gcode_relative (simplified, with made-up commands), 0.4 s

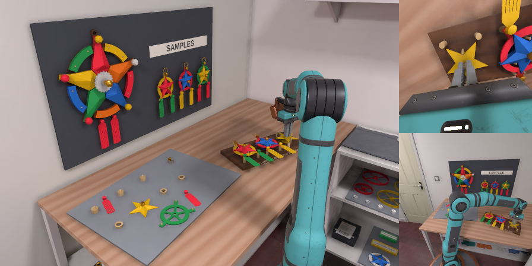R 219 -649 60, 0 0 -100, 60 80 0, 7. Camera 85 719 708, 36 -82 -44, -92 -39 -1

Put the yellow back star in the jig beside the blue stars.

G91 G1 X0.1 Y-0.2 Z-0.7 A0.0 B0.0 C0.0 S29.9
